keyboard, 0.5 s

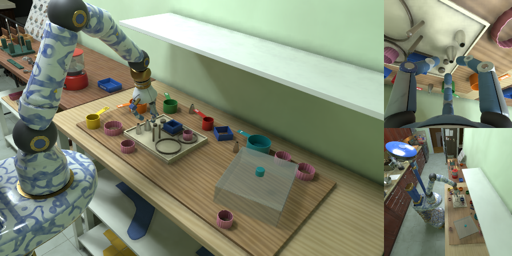R -130 635 1105, 11 98 19, -64 -8 77, 39, tips 0 -27 147, 24 13 146, -23 14 146. Base. Camera 1585, 3 52 85, 100 -6 0

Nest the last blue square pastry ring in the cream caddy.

> d8 r7 s1 z18 thumb 0 -11 0 index 9 6 0 middle -10 6 1
